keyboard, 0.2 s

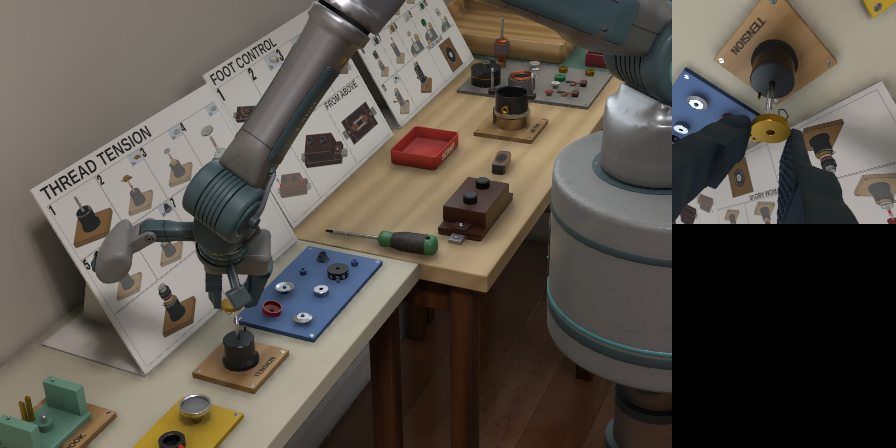R -199 799 1300, -15 84 52, -99 -12 -8, 28. Camera 915, -3 47 88, 100 5 0

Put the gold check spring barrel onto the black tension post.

> d3 f11 w1 x6
